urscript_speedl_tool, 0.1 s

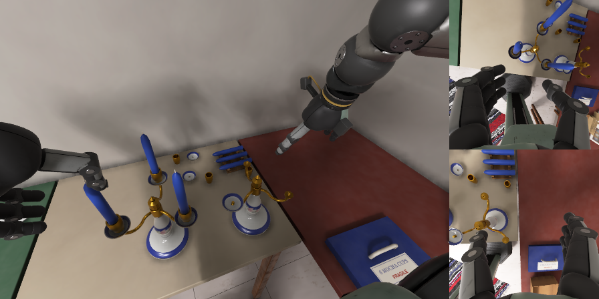R 209 310 394, -1 94 34, 91 -13 39, 126, tips 0 -75 145, 23 74 147, 0 74 147, -23 74 147. L -214 218 155, 1 94 34, 89 -17 42, 64, tips 0 42 145, 23 -40 147, 0 -40 147, -23 -40 147. Base. Camera 620, 0 66 75, 100 0 0

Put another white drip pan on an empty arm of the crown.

speedl(in_tool([0.062, -0.045, -0.038, 0.11, -0.05, 0.59]), a=5) # right
rq_move(0) # right
set_thumb([0.000, 0.020, 0.000]) # right
set_index([0.000, -0.020, 0.000]) # right
set_middle([0.000, -0.020, 0.000]) # right
set_ring([0.000, -0.020, 0.000]) # right
speedl(in_tool([0.000, 0.000, 0.000, 0.00, 0.00, 0.00]), a=5) # left
rq_move(125) # left
set_thumb([0.000, 0.000, 0.000]) # left
set_index([0.000, 0.000, 0.000]) # left
set_middle([0.000, 0.000, 0.000]) # left
set_ring([0.000, 0.000, 0.000]) # left
set_base([0.000, 0.000, 0.00])
